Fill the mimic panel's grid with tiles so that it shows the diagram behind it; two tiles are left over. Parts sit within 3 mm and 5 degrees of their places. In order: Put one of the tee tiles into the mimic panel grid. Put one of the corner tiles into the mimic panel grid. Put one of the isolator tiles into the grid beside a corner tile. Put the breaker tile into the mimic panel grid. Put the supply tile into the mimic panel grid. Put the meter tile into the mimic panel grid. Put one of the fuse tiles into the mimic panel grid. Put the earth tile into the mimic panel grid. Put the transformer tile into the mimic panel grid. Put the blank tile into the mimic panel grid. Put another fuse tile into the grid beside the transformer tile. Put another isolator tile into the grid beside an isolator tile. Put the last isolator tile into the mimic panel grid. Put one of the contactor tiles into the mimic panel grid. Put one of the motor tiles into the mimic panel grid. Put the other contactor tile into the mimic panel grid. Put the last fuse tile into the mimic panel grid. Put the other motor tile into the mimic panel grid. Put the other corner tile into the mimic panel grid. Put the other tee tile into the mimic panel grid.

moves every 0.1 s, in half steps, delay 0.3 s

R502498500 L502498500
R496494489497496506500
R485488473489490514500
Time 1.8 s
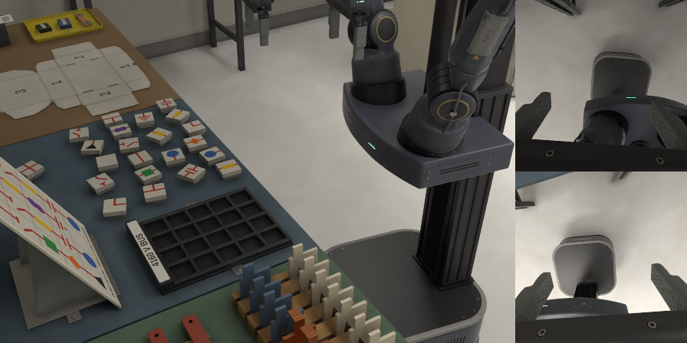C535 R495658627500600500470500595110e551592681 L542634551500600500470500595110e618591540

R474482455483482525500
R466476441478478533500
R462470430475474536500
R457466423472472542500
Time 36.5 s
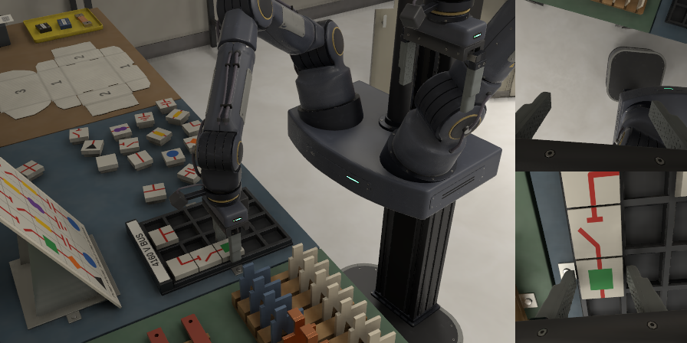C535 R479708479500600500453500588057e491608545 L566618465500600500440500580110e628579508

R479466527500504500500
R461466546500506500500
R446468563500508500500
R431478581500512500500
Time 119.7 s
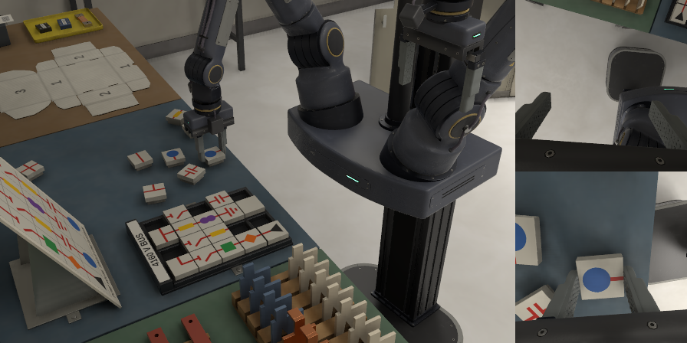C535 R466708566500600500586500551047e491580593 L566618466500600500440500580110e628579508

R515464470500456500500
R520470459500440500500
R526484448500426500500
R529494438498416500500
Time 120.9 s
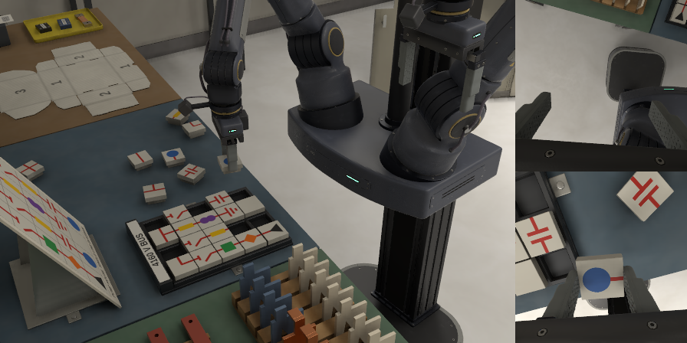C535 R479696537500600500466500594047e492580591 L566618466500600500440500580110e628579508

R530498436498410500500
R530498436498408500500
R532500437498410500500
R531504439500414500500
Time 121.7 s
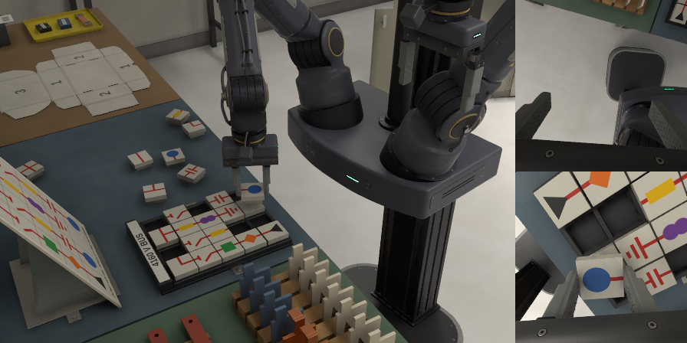C535 R492697509500600501401500489047e484591573 L566618465500600500440500580110e628579508

R506506491500482502500
R502500498500494500500
hold
hold
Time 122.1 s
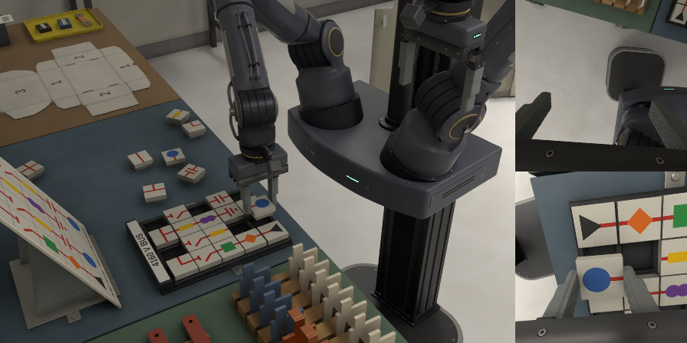C535 R495700502500600500411500454047e482597565 L566618465500600500440500580110e628579508

hold
hold
hold
R501498504
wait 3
R500514502
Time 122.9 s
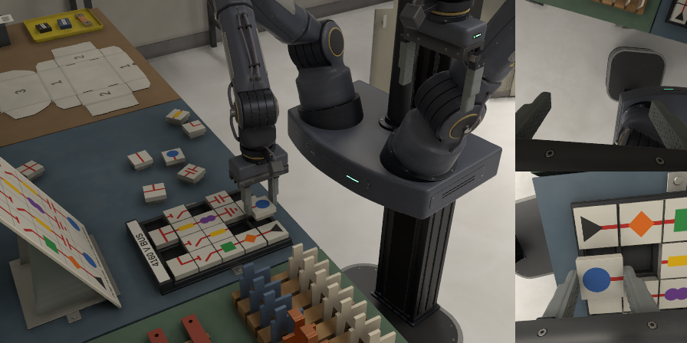C535 R495700502500600500411500453047e482597565 L566618465500600500440500580110e628579508

R500530502
R500536502e488520486
R500530502498500500510
R501520504
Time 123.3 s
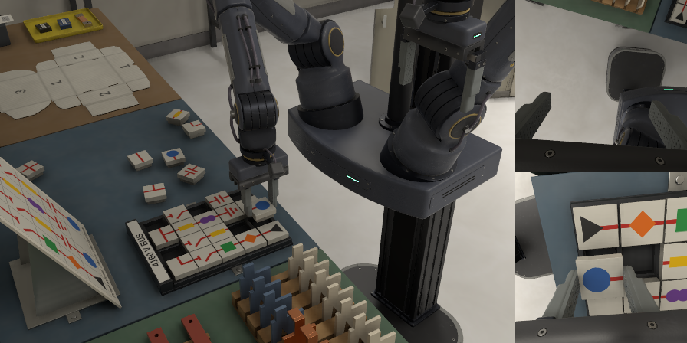C535 R495703502500600500412500453047e481599564 L566618465500600500440500580110e628579508

R501510504
hold
R500498502
R500484502
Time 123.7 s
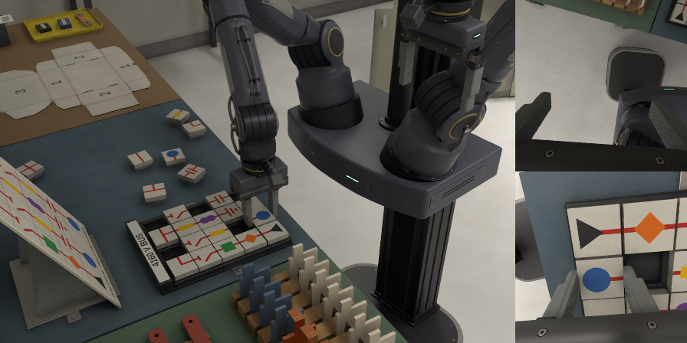C535 R495708502500600500412500453050e480601562 L566618465500600500440500580110e628579508

R499470504
R492464513500506500500
R481464525500514500500
R466464543500526500500
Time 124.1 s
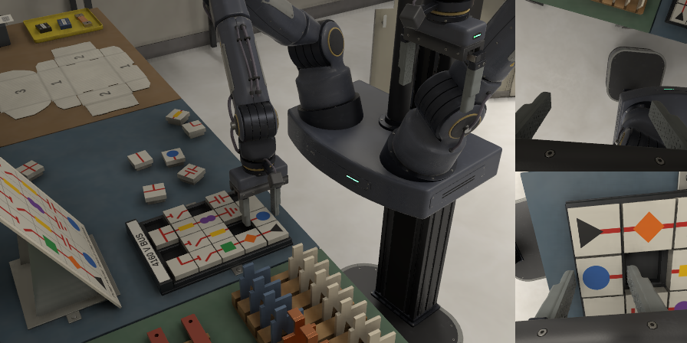C535 R495705502500600500411500453057e480600563 L566618465500600500440500580110e628579508

R453466559500536500500
R440478573500544500500
R431492581500550500500
R428498583500552500500
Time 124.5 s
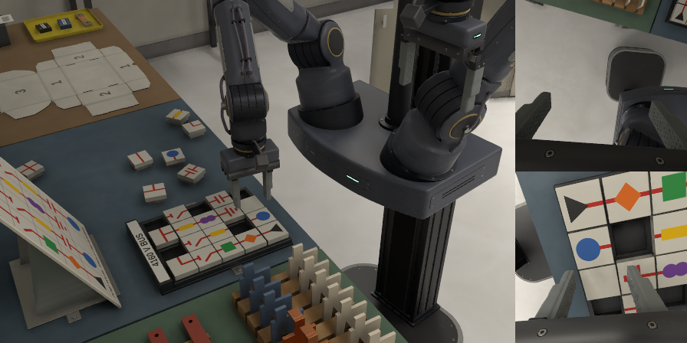C535 R488698510500600499405500470057e480593574 L566618465500600500440500580110e628579508

R428500585502554500500
R430502585502554500500
R430506583500552500500
R433510577500548500500
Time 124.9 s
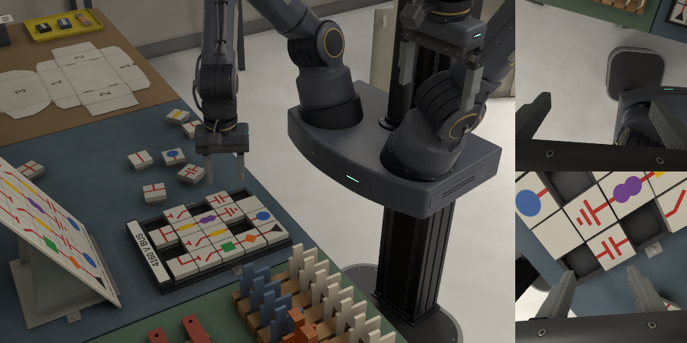C535 R474697525500600499400500504057e480589585 L566618466500600500440500580110e628579508

R445516567500540500500
R458518551500532500500
R471518536500522500500
R484510520502512500500
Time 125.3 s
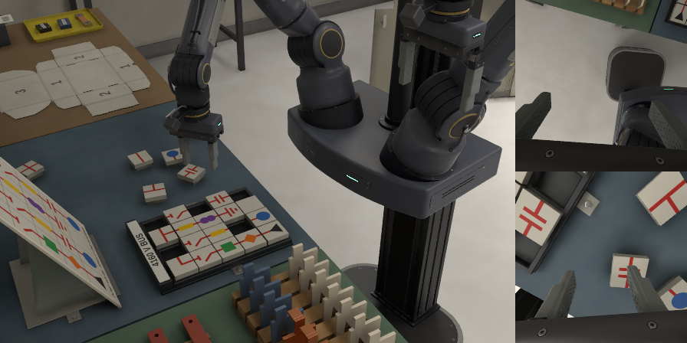C535 R459699542500600500408500540057e480587596 L566618466500600500440500580110e628579508

hold
R502498500500500502500
hold
hold
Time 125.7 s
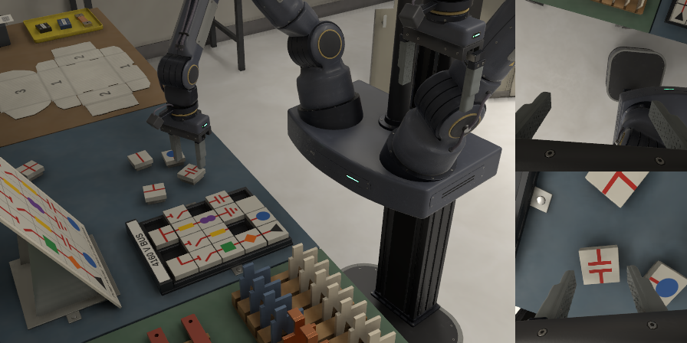C535 R454702548501600500415500553057e479588598 L566618466500600500440500580110e628579508

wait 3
R502500500
hold
hold
R502498500
hold
R502508500
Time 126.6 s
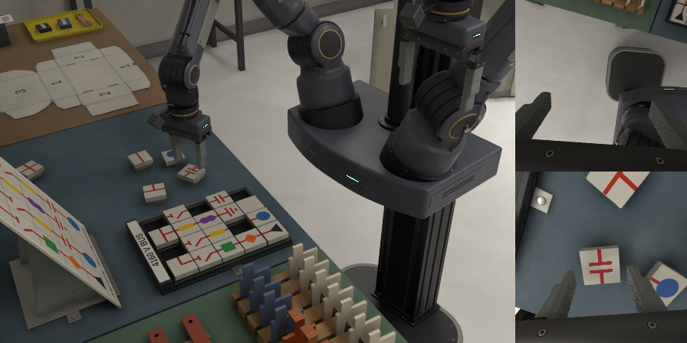C535 R454702548500600500415500553057e479588598 L566618466500600500440500580110e628579508

R502526500e483516493
R502534502500498500500
R500530502
R500518502500500500480
hold
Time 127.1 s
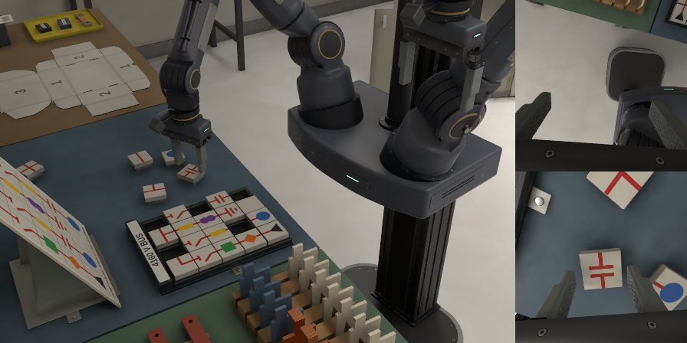C535 R454706548500600500415500553057e477589597 L566618466500600500440500580110e628579508

hold
hold
hold
hold
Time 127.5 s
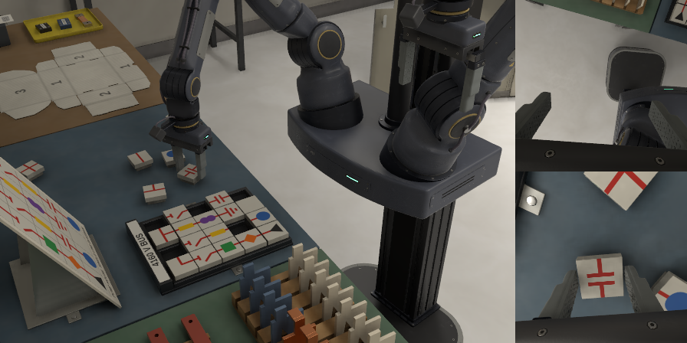C535 R454709548500600500415500552047e475592595 L566618466500600500440500580110e628579508

R502486500
R502466502
R507454493500502500500
R514456480500506500500
R526460458500512500500
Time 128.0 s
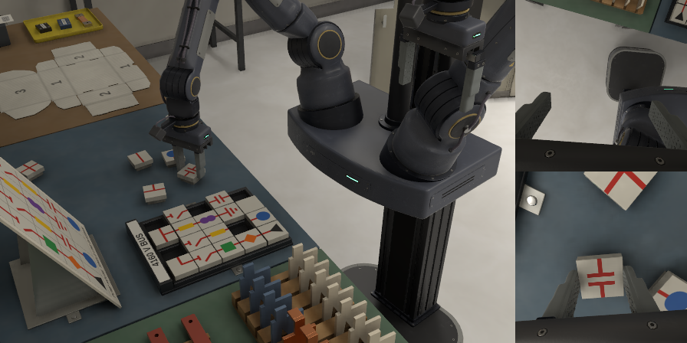C535 R454708548500600500415500552047e475591596 L566618466500600500440500580110e628579508

R538466436500520500500
R550476413500526500500
R561488397500530500500
R567498388500532500500
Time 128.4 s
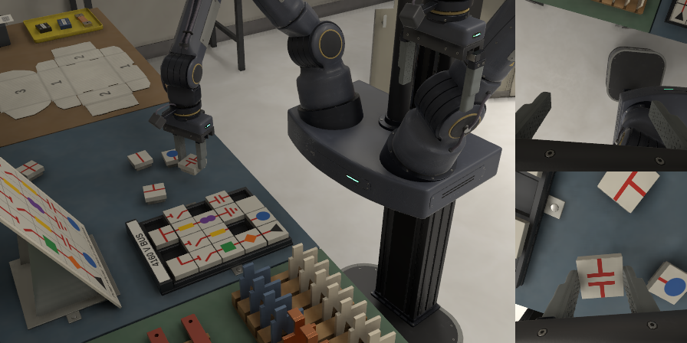C535 R458698541500600500419500558047e481587594 L566618466500600500440500580110e628579508

R567502386498534500500
R564506392498534500500
R556508404498530500500
R546510423498524500500
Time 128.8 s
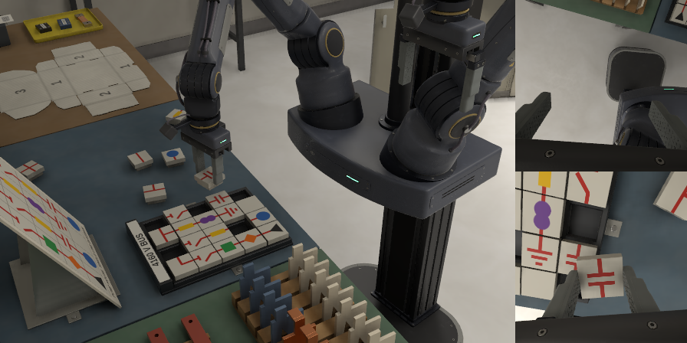C535 R471696518500600501434499575047e485589576 L566618465500600500440500580110e628579508

R532512445500516500500
R520510467500510500500
R508504487
hold
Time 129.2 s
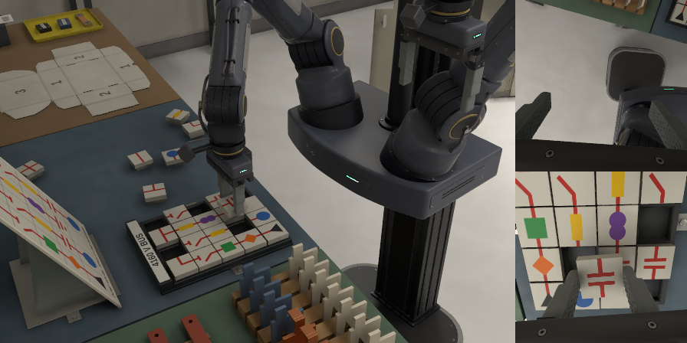C535 R482698499500600500451500587047e490594561 L566618465500600500440500580110e628579508

hold
hold
hold
hold
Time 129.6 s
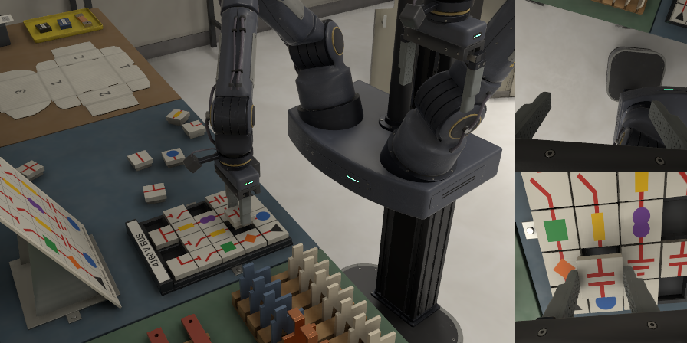C535 R484699495500600500453500588047e491595559 L566618465500600500440500580110e628579508

R499498506
hold
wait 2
R500512502
R500526502
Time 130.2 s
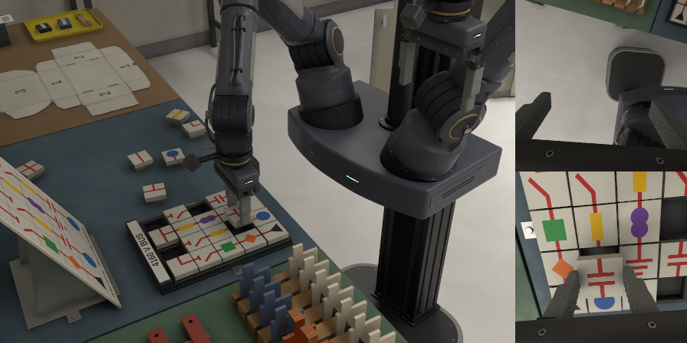C535 R484699496500600500453500588047e490595559 L566618465500600500440500580110e628579508

R499526504e487516492
R500518502e489512496
R502512502e495508495
R500508502500500500510e499504496
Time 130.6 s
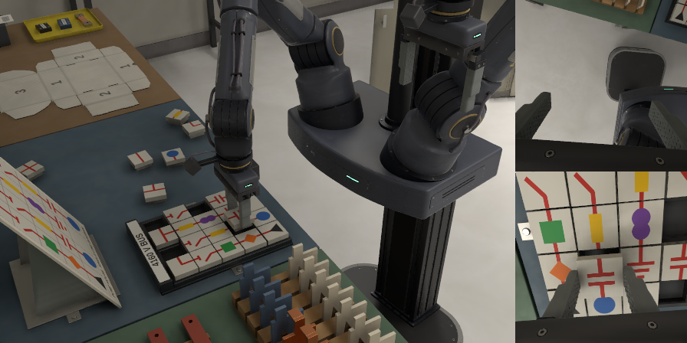C535 R484702496500600500453500588047e490596558 L566618465500600500440500580110e628579508

R500504502
hold
hold
R501496504
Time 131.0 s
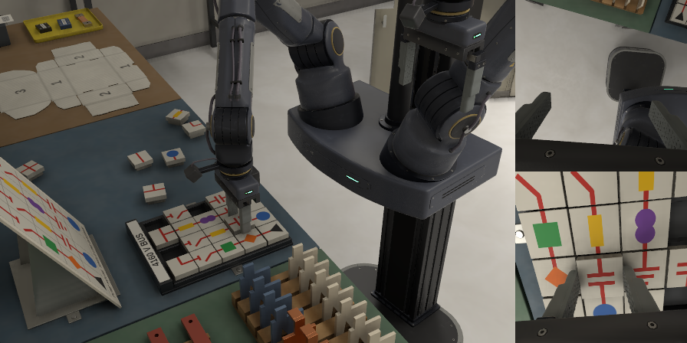C535 R484706496500600500453500588047e488598557 L566618465500600500440500580110e628579508

R501484504
R499470506
R495464517498498500500
R490466535498496500500
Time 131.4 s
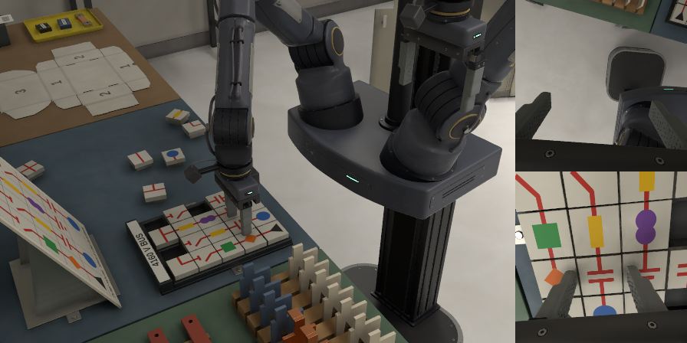C535 R484706496500600500453500588057e489598557 L566618465500600500440500580110e628579508

R479474559500492500500
R471482582500488500500
R461490605500484500500
R458496621500482500500
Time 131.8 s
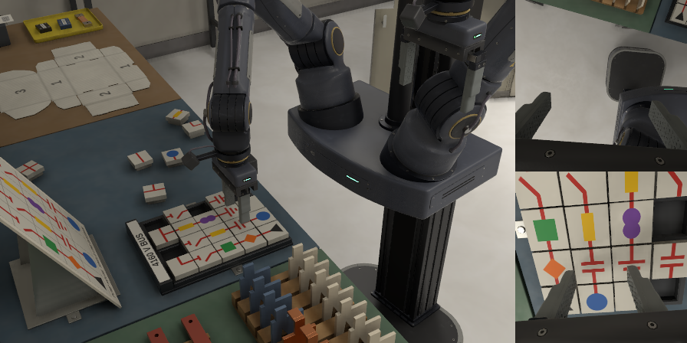C535 R483699500500600500452500588057e489593563 L566618465500600500440500580110e628579508

R455500624500482500500
R455500626502482500500
R458500622502480500500
R457500624500480500500
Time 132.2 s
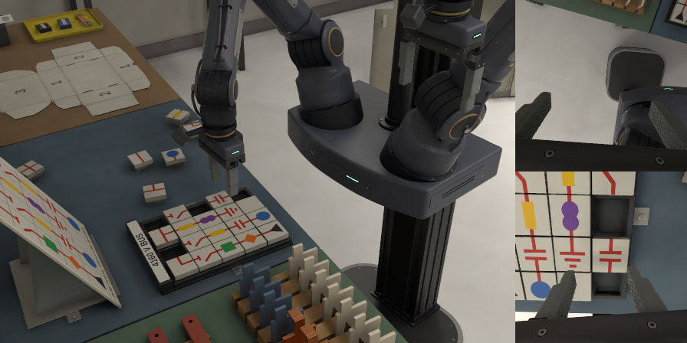C535 R475697520500600499443501582057e486587579 L566618465500600500440500580110e628579508

R456498622500482500500
R455498624502482500500
R457500624502482500500
R458500622500482500500
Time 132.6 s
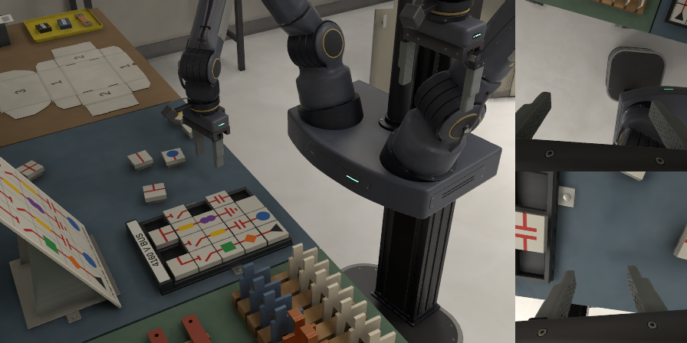C535 R465697547500600499431501573057e486583599 L566618466500600500440500580110e628579508

R458498622500480502500
R456498622502480502500
R455502624502480500500
R456506622500482500500
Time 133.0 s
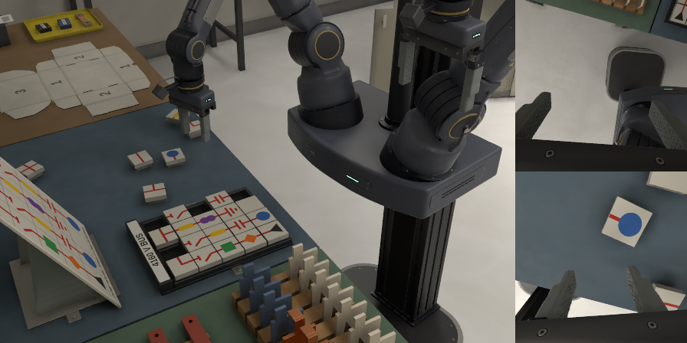C535 R455697573501600499422501563057e490581614 L566618466500600500440500580110e628579508

R462512609500484500500
R466516598502484500500
R477518571502488502500
R483518552500492502500
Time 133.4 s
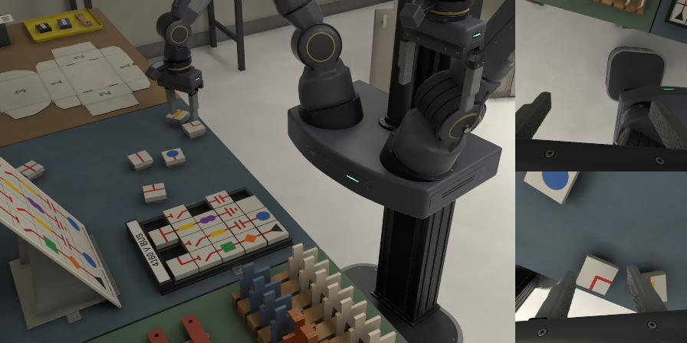C535 R444698603500600499413501550057e493582624 L566617466500600500440500580110e628579508

R491510527
R499502506502498500500
hold
R502498498
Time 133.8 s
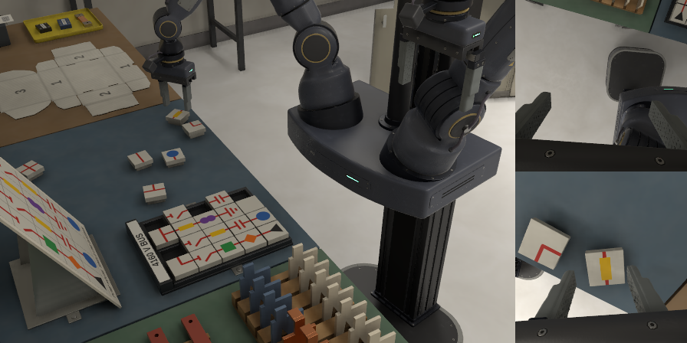C535 R439702616500600499410500544057e490584626 L566617466500600500440500580110e628579508

hold
hold
hold
R502500498
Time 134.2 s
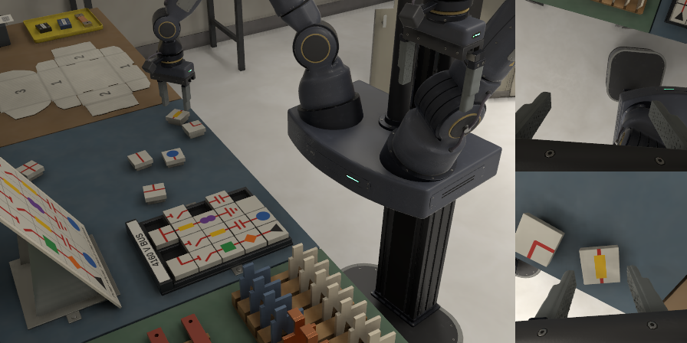C535 R439702617500600500410500543057e490584626 L566617466500600500440500580110e628579508

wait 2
R502498500
hold
R502508500
R502526500
R502534500
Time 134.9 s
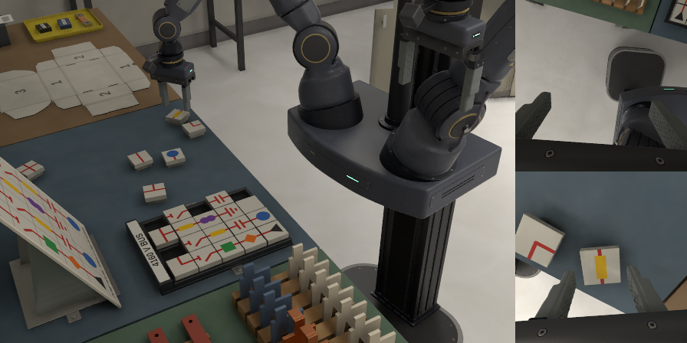C535 R439702617500600500410500543057e490584626 L566617466500600500440500580110e628579508

R502530500
R502518500500500500480
hold
hold
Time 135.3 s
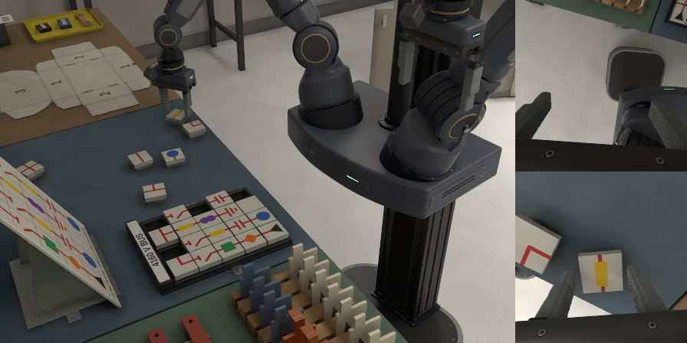C535 R439708617500600500410500543057e485587626 L566617466500600500440500580110e628579508

hold
hold
hold
R502488500
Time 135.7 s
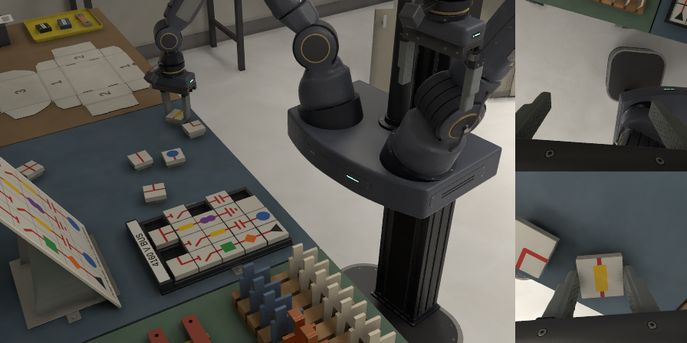C535 R439709617500600500410500543047e485587626 L566617466500600500440500580110e628579508

R502468500
R503454492500502500500
R506452479500504500500
R510458457500508500500
R516466434500512500500
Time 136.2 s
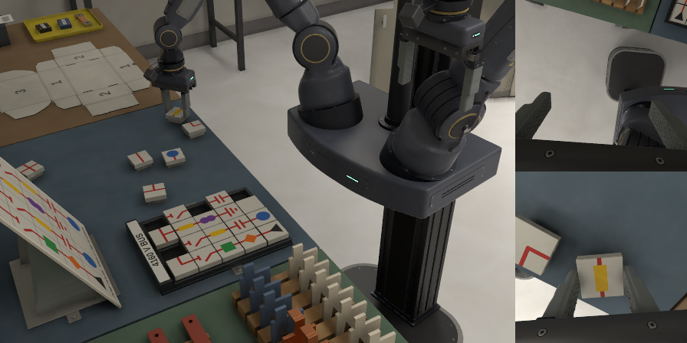C535 R439705616500600500410500543047e489585626 L566617466500600500440500580110e628579508

R520476410498516500500
R523490392498518500500
R525498385500520500500
R525500383500520500500e475506467
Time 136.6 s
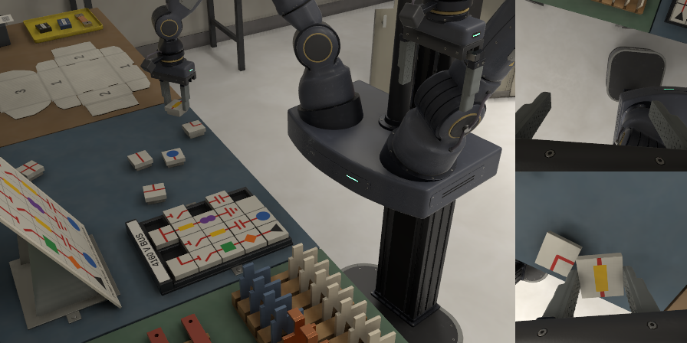C535 R442697605500600500413500550047e493581623 L566617466500600500440500580110e628579508

R527500383498520500500
R527498385498522500500
R525498385500522500500
R525498383500522500500
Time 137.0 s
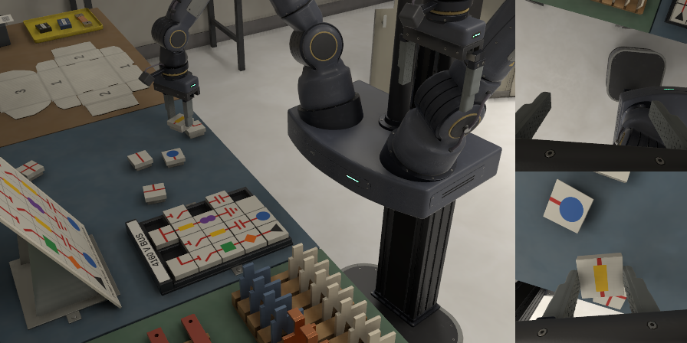C535 R447696580500600500421499562047e488582615 L566617466500600500440500580110e628579508

R527498383498522500500
R527498385498520500500
R525500383498520500500
R525502383500522500500
